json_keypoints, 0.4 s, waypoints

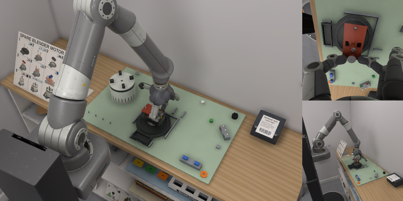R 510 -120 119, 0 0 -100, 100 -4 0, 29, tips 0 -28 157, 30 116 165, 0 24 160, -30 114 165. Base. Camera -338 -505 1197, 61 31 -73, 43 -90 -2
{"arm": {"points": [510.2, -120.2, 239.0, 486.0, -119.0, 119.0, 534.9, -121.2, 119.1], "thumb": [0.0, -28.2, 157.4], "index": [30.3, 115.6, 164.8], "middle": [0.0, 24.1, 159.7], "ring": [-30.3, 114.5, 165.1]}, "base": [0.0, 0.0, 0.000]}

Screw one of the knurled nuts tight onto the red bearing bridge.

{"arm": {"points": [509.8, -118.9, 239.1, 492.9, -136.6, 119.0, 527.2, -100.7, 119.2], "thumb": [0.0, -27.9, 157.6], "index": [30.3, 124.3, 157.5], "middle": [0.0, 24.9, 159.7], "ring": [-30.3, 123.9, 158.1]}}
